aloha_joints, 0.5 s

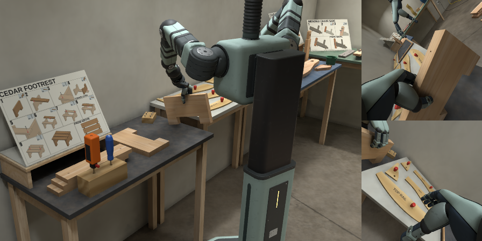R joints 144 43 -5 116 2 9 -51, 485 -342 218, 0 0 -100, 99 17 0, 79, tips 13 -7 104, 17 85 105, 3 85 105, -11 86 102. L joints 110 -9 18 79 -18 -11 -55, 528 -55 152, 1 0 -100, -29 96 0, 20, tips 12 -23 104, 17 -55 105, 3 -55 105, -10 -55 102. Torso joints 806. Base. Camera -1019 1074 832, 75 -53 -38, -57 -82 2
[1.916, -0.152, 0.309, 1.374, -0.315, -0.189, -0.957, 0.25, 0.012, -0.023, 0.104, 0.017, -0.055, 0.105, 0.003, -0.055, 0.105, -0.010, -0.055, 0.102, 2.511, 0.756, -0.096, 2.016, 0.033, 0.159, -0.882, 0.98, 0.013, -0.007, 0.104, 0.017, 0.085, 0.105, 0.003, 0.085, 0.105, -0.011, 0.086, 0.102, 0.806, 0.000, 0.000, 0.000]

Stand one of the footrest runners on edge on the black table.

[1.932, -0.203, 0.279, 1.444, -0.299, -0.042, -1.036, 0.06, 0.013, -0.035, 0.100, 0.017, -0.046, 0.102, 0.003, -0.052, 0.104, -0.010, -0.053, 0.102, 2.511, 0.756, -0.096, 2.017, 0.033, 0.160, -0.882, 0.99, 0.013, -0.007, 0.105, 0.017, 0.085, 0.105, 0.003, 0.085, 0.105, -0.011, 0.087, 0.102, 0.806, 0.000, 0.000, 0.000]
